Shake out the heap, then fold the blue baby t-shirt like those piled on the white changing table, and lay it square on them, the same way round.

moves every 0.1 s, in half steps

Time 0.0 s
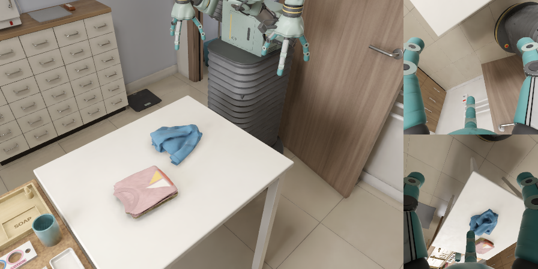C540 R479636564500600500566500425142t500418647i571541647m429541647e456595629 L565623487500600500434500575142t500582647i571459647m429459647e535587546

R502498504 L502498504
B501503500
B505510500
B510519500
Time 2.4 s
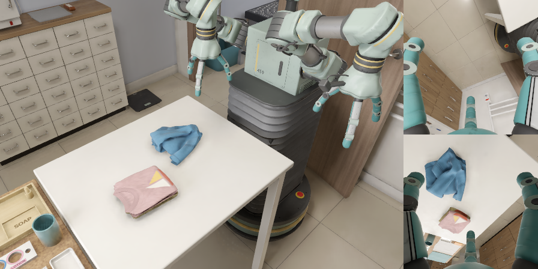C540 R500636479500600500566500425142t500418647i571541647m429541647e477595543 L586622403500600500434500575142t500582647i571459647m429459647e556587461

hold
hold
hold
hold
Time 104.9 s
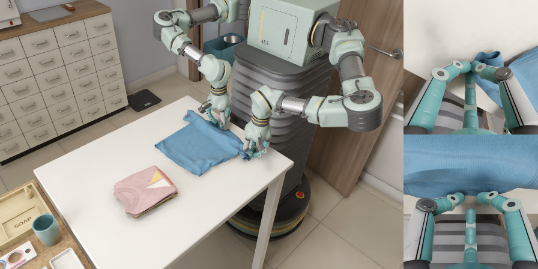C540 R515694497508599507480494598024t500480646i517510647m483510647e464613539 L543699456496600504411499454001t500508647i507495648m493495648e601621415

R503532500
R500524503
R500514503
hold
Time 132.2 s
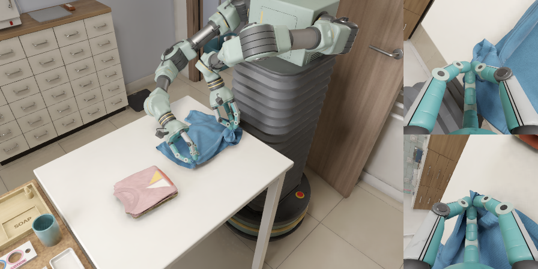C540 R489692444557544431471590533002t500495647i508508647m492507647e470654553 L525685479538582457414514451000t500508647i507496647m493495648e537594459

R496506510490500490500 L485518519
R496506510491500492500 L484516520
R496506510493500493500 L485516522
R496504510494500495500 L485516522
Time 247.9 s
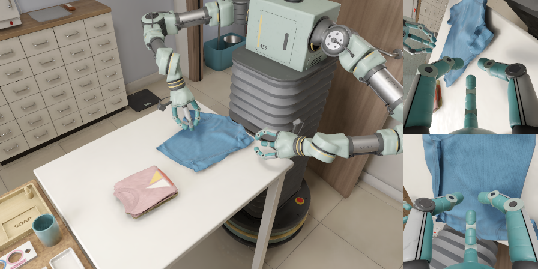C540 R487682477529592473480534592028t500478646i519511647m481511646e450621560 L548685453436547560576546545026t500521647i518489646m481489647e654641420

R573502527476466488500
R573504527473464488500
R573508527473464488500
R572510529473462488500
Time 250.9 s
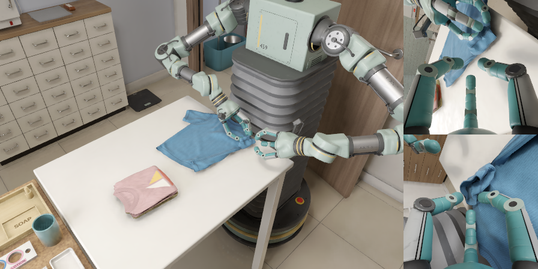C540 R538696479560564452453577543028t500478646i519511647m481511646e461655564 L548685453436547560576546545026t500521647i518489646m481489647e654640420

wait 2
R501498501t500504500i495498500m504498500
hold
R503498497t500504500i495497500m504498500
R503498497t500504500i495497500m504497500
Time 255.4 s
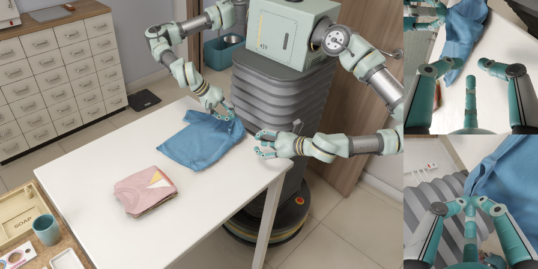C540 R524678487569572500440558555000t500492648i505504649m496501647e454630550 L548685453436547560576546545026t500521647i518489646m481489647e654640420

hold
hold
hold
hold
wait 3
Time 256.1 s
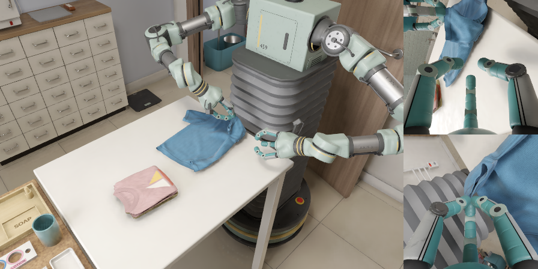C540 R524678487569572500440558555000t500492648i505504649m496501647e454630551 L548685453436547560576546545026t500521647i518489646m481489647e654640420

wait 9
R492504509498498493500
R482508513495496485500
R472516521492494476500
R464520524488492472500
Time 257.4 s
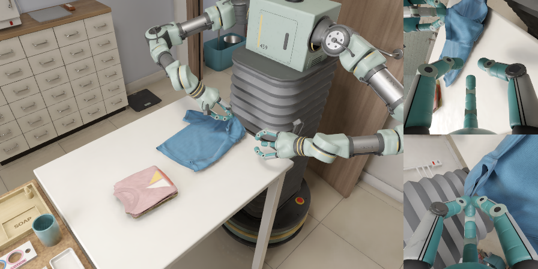C540 R522680488574567500443563553000t500492648i505504649m496501647e454633554 L548685453436547560576546545026t500521647i518489646m481489647e654640420

R463526528483492471500
R460530528481494468500
R463532528479496470500
R464534527479496472500
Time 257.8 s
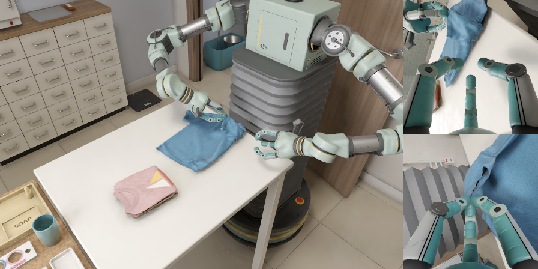C540 R516684492584553497453577544000t500492648i505505649m496501647e455641563 L548685453436547560576546545026t500521647i518489646m481489647e654640420

R468534525479496475500
R475530521484498479500
R484520515488500486500
R492510509
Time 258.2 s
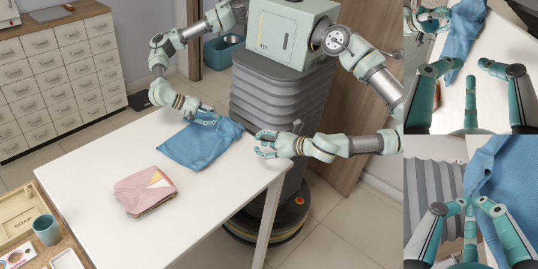C540 R511689496590542493462586535000t500492648i505505649m496501647e456646568 L548685453436547560576546545026t500521647i518489646m481489647e654640420

hold
hold
hold
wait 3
R496502504499498499500
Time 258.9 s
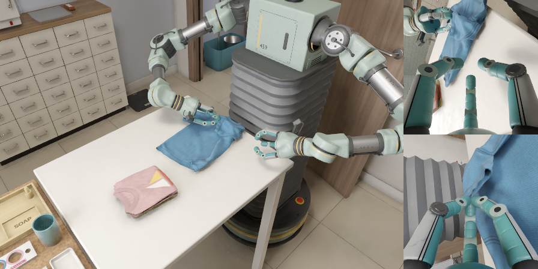C540 R511690496591542493463587534000t500492648i505505649m496501647e456647568 L548685453436547560576546545026t500521647i518489646m481489647e654640420

R490506510
R483512512497500497500
R481516515
R479518516
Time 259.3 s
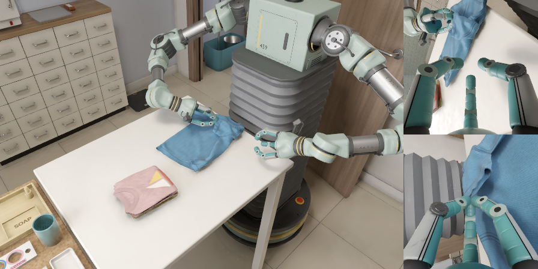C540 R508692498591540492464587533000t500492648i505505649m496501647e457647569 L548685453436547560576546545026t500521647i518489646m481489647e654640420

R481520515
R482520513
R488518510
R492512509
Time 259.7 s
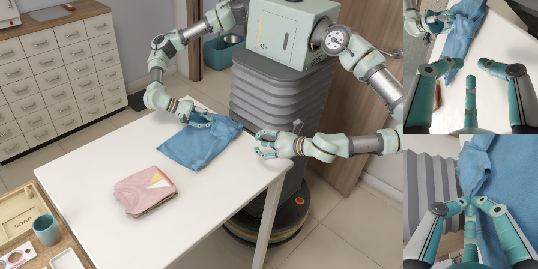C540 R505695499591540492464588533000t500492648i505505649m496502647e457648570 L548685453436547560576546545026t500521647i518489646m481489647e654640420

hold
hold
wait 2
R501492501t500528481i466478468
R501488501t500520486i474483477m523487480
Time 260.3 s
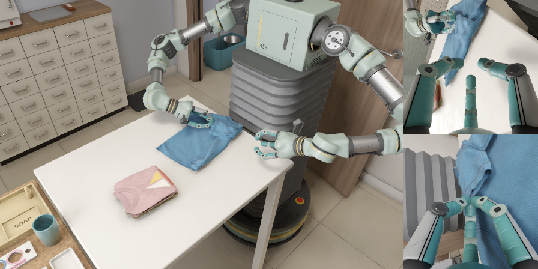C540 R505696500591540492464587533000t500492648i505505649m496502647e457648570 L548685453436547560576546545026t500521647i518489646m481489647e654640420

Rt500505495i492494491m506497493
R500492503t500494499i506502497m493505499
Rt500493500i508503498m490507501
Rt500493501i508502499m489507502
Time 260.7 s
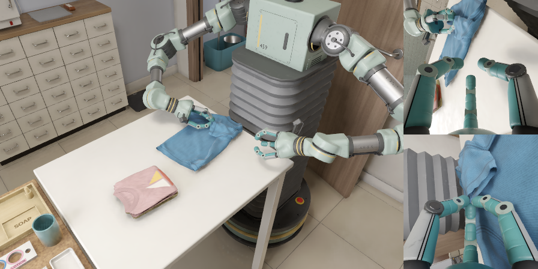C540 R505695500591540492464587533006t500488646i509506646m492505645e457648571 L548685453436547560576546545026t500521647i518489646m481489647e654640420

Rt500497500i505502500m495503501
Ri501500500
hold
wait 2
R483486503
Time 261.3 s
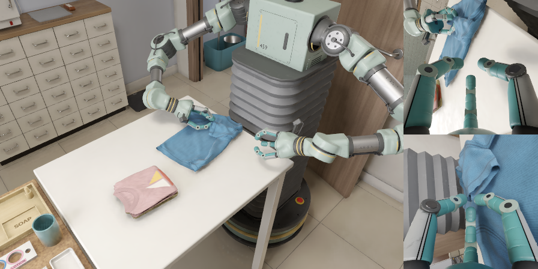C540 R505695500591540492464588533015t500485646i513507646m486508646e457648571 L548685453436547560576546545026t500521647i518489646m481489647e654640420

R465476505
R455470496
R456470486500504503500
R461470472500510508500
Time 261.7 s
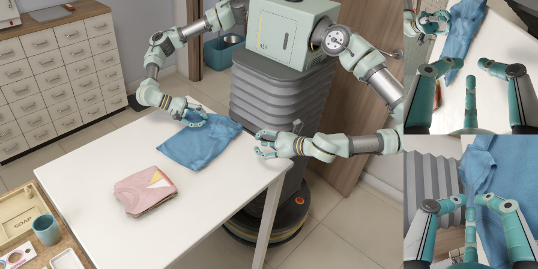C540 R498691499591541491464587533015t500485646i513507646m486508646e455645570 L548685453436547560576546545026t500521647i518489646m481489647e654640420

R461468463499518516500
R459468456498526523500
R457470452497532527500
R456476448494534530500
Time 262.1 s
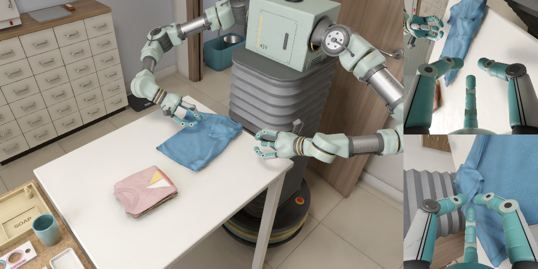C540 R491686491583552479458583538015t500485646i513507646m486508646e454640571 L548685453436547560576546545026t500521647i518489646m481489647e654640420

R454482443493536531500
R457490435491534530500
R464496428491530527500
R473504420491526524500
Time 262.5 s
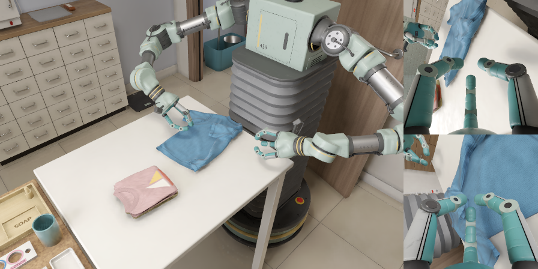C540 R483685479568563462453577543015t500485646i513507646m486508646e453638572 L548685453436547560576546545026t500521647i518489646m481489647e654640420

R482508417489524523500e503496459
R486510418491524522500
R490512420491522519500
R493514425492520517500
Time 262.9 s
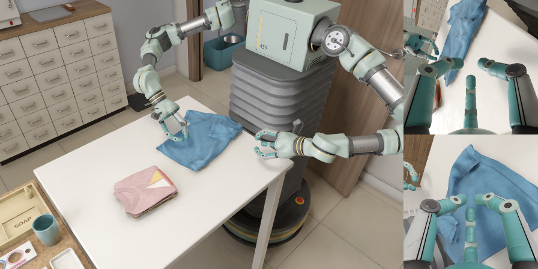C540 R480687467556568452450573546015t500485646i513507646m486508646e453637565 L548685453436547560576546545026t500521647i518489646m481489647e654640420

R495516432493518516500
R497512453495512511500
hold
R500500494
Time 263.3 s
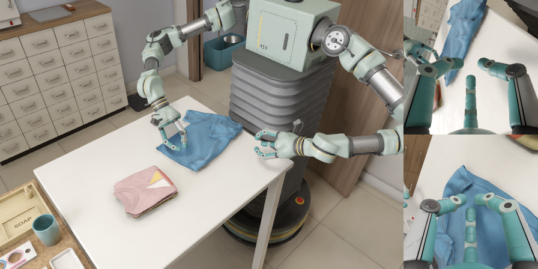C540 R479690457547570447448571548015t500485646i513507646m486508646e454638559 L548685453436547560576546545026t500521647i518489646m481489647e654640420

hold
hold
R503496503506510503500t500495500i505503500m496502500
R506496503511520505500t500489500i510506500m491505500
R507496501517528508500
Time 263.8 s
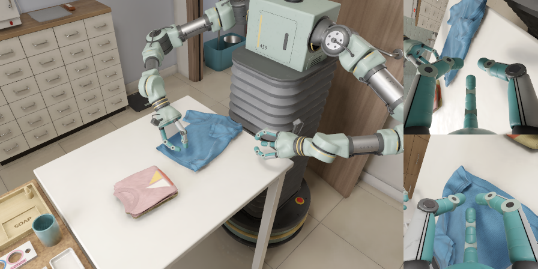C540 R479690457544572446449569552023t500480646i517510646m483509646e454637559 L548685453436547560576546545026t500521647i518489646m481489647e654640420

R508496500520530508500
R511500497520532508500
R512500493520532508500
R517504488520532508500
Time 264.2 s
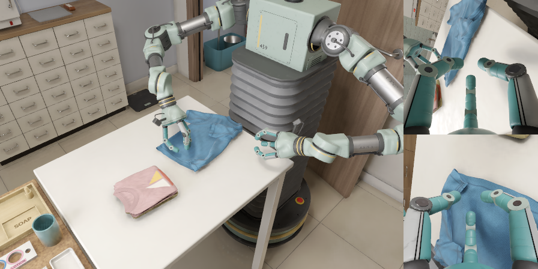C540 R480691456531580448457560567036t500474646i523513646m478513646e453632556 L548685453436547560576546545026t500521647i518489646m481489647e654640420

R519504485519528506500
R522508482516524507500
R522508482511518505500
R522512482
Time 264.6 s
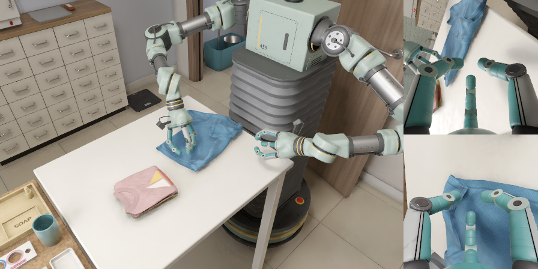C540 R483692453521586453466552578036t500474646i523513646m478513646e455630549 L548685453436547560576546545026t500521647i518489646m481489647e654640420

R521512481504506501500
R520520475
R519526471
R515522475
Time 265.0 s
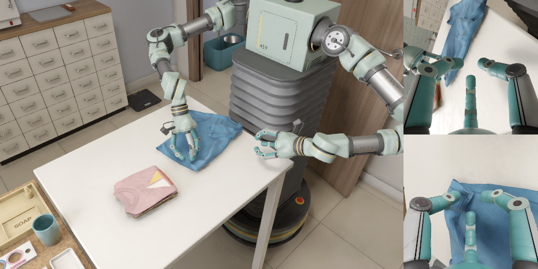C540 R486696449519587454468550580036t500474646i523513646m478513646e457632543 L548685453436547560576546545026t500521647i518489646m481489647e654640420

hold
hold
hold
hold
hold
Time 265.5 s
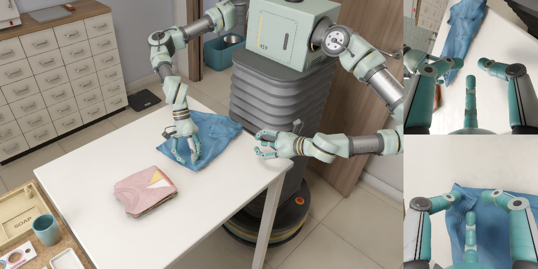C540 R487697447519587454468550580036t500474646i523513646m478513646e458633541 L548685453436547560576546545026t500521647i518489646m481489647e654640420

R500498503t500504500i497498500m503498500
R501500501m504498500
R501502501t500504500i497498500m504498500
Rt500504500i497498500m504498500
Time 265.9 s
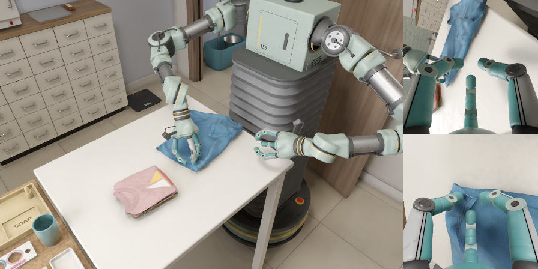C540 R487698447519587454468550580029t500478646i520511646m481511647e458633541 L548685453436547560576546545026t500521647i518489646m481489647e654640420

R500502503t500504500i497498500m504498500
Rt500504500i496498500m504498500
R501502501t500504500m504498500
Rt500504500i496498500m504497500
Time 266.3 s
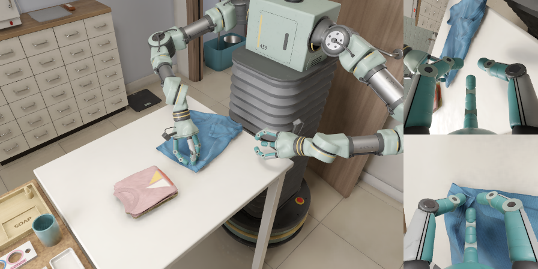C540 R487698447519587454468550580019t500483646i516509646m485508647e458633541 L548685453436547560576546545026t500521647i518489646m481489647e654640420

R503502503t500504500i496498500m504497500
Rt500504500m504497500
Rt500504500i496498500m505498500
Rt500504500i496498500m505498500
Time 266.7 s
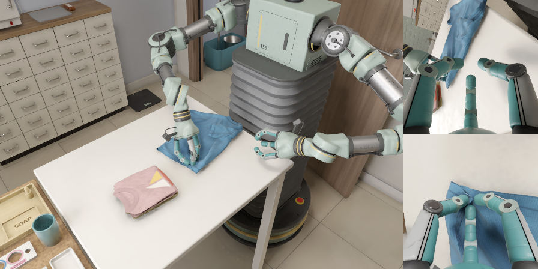C540 R487699447519587454468550580009t500488646i512507646m490505647e459634541 L548685453436547560576546545026t500521647i518489646m481489647e654640420

Rt500504500m505498500
Rt500505500i496498500m505497499
R501498501t500505500i496498500m505497499
Rt500505500i495497500m506497499
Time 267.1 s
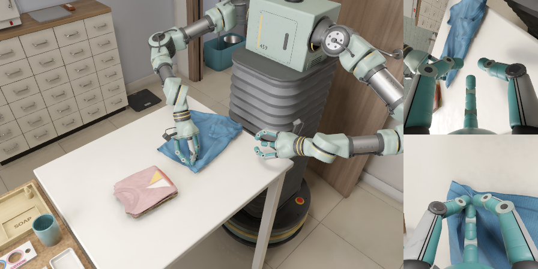C540 R487699447519587454468550580003t500491648i510506647m493504648e459634541 L548685453436547560576546545026t500521647i518489646m481489647e654640420

Rt500507499i495497499m506496499
Rt500502499i494496499m503498499
R500500503t500509496i490495495m510494494
Rt500519489i478488485m523487484
Rt500528482i469482474m532482472
Rt500530480i467481471m535480469
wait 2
Rm534480469
hold
R499496501
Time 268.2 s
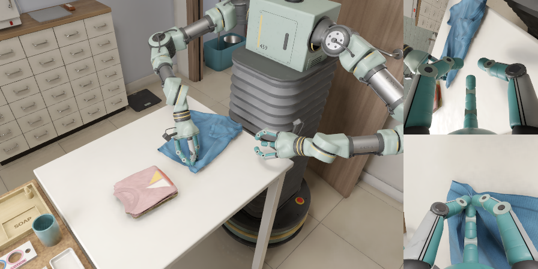C540 R487699447519587454468550580000t500492648i508505648m494504648e459634541 L548685453436547560576546545026t500521647i518489646m481489647e654640420

R494490503
R492484503
R490480505
R493482504
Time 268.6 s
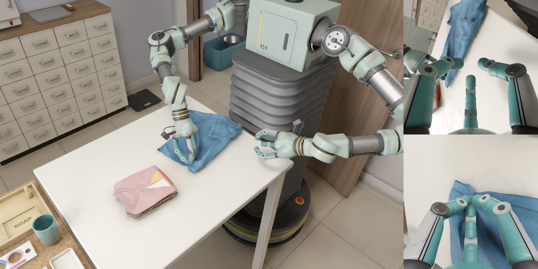C540 R486697447519587454468550580000t500492648i508505648m494504648e458633541 L548685453436547560576546545026t500521647i518489646m481489647e654640420

hold
hold
hold
hold
R500498500499494501500
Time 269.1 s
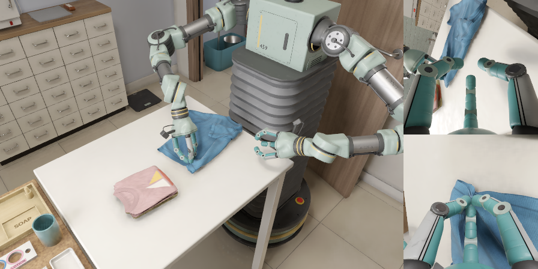C540 R485696447519587454468550580000t500492648i508505648m494504648e458632542 L548685453436547560576546545026t500521647i518489646m481489647e654640420

R497498497499486501500
R494500495500478500500
R491502492500472500500
R493502493499472499500
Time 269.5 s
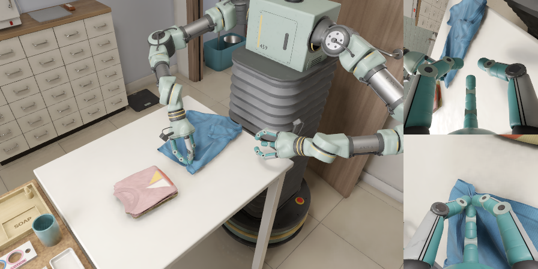C540 R485697446524587457458550576000t500493648i508505648m494504648e458632540 L548685453436547560576546545026t500521647i518489646m481489647e654640420

R494500495499476499500
R497498497
hold
hold
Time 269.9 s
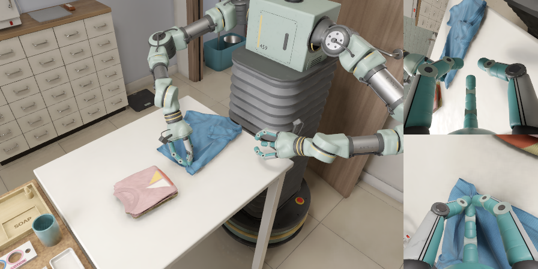C540 R484697445529586458452551572000t500493648i509505648m495502648e459632538 L548685453436547560576546545026t500521647i518489646m481489647e654640420

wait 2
R500496503t500528481m532482471
R500494503t500520487i475485480m524487480
Rt500504495i491495493m506497493
Rt500492498i504502498m493505498
Rt500491499i506503499m490507499
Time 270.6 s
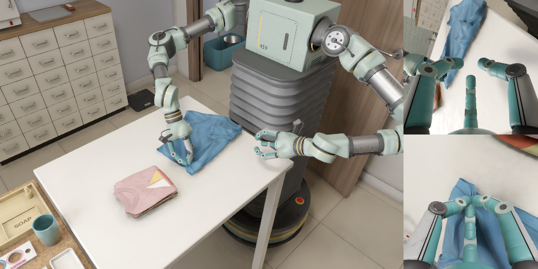C540 R484697445529586458452550572001t500491646i509506646m494502646e459632538 L548685453436547560576546545026t500521647i518489646m481489647e654640420

Rt500491500i506503500m490508501
Rt500496501i504502501m494504502
Rm499501501
Rt500501500i499500500
Rt500501500i499500500m501499500
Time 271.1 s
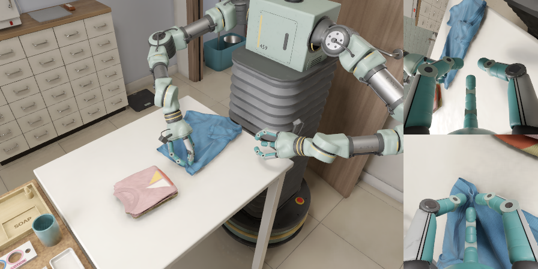C540 R484697445529586458452550572016t500484647i514508647m486508647e459632538 L548685453436547560576546545026t500521647i518489646m481489647e654640420

hold
hold
R497492506 L496492507494500495500
R496486507 L490486510490500490500
R492482512 L485480513483500486500
